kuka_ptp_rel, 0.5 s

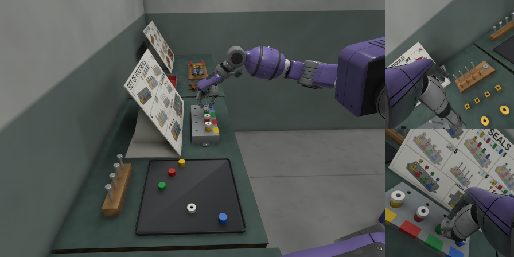R joints 19 71 26 93 76 -65 -7, 473 -532 79, 2 0 -100, 100 2 2, 9, tips 15 31 124, 15 64 125, 6 45 63, -10 43 56. L joints 134 76 -75 136 79 -88 60, 430 238 232, 0 0 -100, -100 0 0, 96, tips 15 12 123, 21 -106 124, 4 -106 125, -13 -107 122. Torso joints 346. Base. Camera 528 326 516, 0 -84 -54, -100 1 -1

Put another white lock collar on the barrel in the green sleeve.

R: PTP_REL {A1 0.27, A2 -0.17, A3 -1.25, A4 -0.72, A5 0.16, A6 0.70, A7 -0.43}
R: GRIP(0.0)
R: SET_ring({ring_x 0.0, ring_y 1.0, ring_z 0.1})
